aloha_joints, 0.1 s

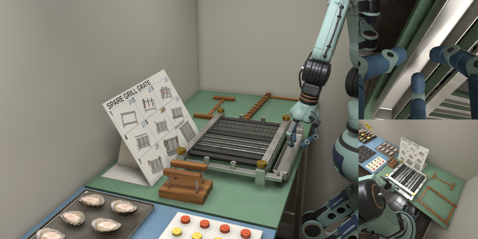R joints -44 -1 143 -32 29 86, 225 180 68, 17 -3 -98, 95 -27 17, 31, tips 0 -24 147, 20 12 147, -20 12 147. Torso joints 230. Base. Camera 409 1447 664, 16 -91 -38, -99 -15 -4
[-0.760, -0.024, 2.500, -0.559, 0.499, 1.506, 0.22, 0.000, -0.024, 0.147, 0.020, 0.012, 0.147, -0.020, 0.012, 0.147, 0.230, 0.000, 0.000, 0.000]

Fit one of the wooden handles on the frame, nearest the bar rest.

[-0.765, -0.052, 2.488, -0.523, 0.535, 1.470, 0.22, 0.000, -0.023, 0.147, 0.020, 0.012, 0.147, -0.021, 0.012, 0.146, 0.230, 0.000, 0.000, 0.000]
